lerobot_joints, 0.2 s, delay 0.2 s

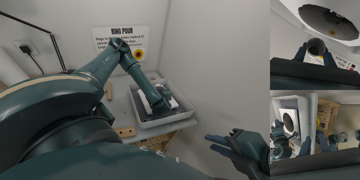R joints 37 28 -37 137 60 -98 86, 350 -41 156, 25 54 -80, -12 -80 -58, 26. L joints 98 38 -129 127 -158 109 149, 473 267 125, 75 56 -35, -65 72 -24, 45. Torso joints 358. Base. Head 47 42. Camera 86 61 492, 51 54 -67, 73 -68 0
{"right_j1.pos": 37.4, "right_j2.pos": 28.3, "right_j3.pos": -36.5, "right_j4.pos": 137.3, "right_j5.pos": 59.6, "right_j6.pos": -97.8, "right_j7.pos": 85.8, "right_grip.pos": 23, "left_j1.pos": 98.1, "left_j2.pos": 37.6, "left_j3.pos": -129.0, "left_j4.pos": 126.9, "left_j5.pos": -157.5, "left_j6.pos": 108.7, "left_j7.pos": 149.3, "left_grip.pos": 41, "t1.pos": 357.5, "forward.pos": 0.0, "left.pos": 0.0, "turn_left.pos": 0.0, "pan.pos": 46.9, "tilt.pos": 42.2}

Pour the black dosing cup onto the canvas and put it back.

{"right_j1.pos": 37.4, "right_j2.pos": 28.3, "right_j3.pos": -36.6, "right_j4.pos": 137.3, "right_j5.pos": 59.6, "right_j6.pos": -97.8, "right_j7.pos": 85.9, "right_grip.pos": 23, "left_j1.pos": 99.0, "left_j2.pos": 39.7, "left_j3.pos": -127.5, "left_j4.pos": 127.3, "left_j5.pos": -155.1, "left_j6.pos": 105.3, "left_j7.pos": 147.9, "left_grip.pos": 39, "t1.pos": 357.5, "forward.pos": 0.0, "left.pos": -0.1, "turn_left.pos": 0.0, "pan.pos": 46.9, "tilt.pos": 42.2}
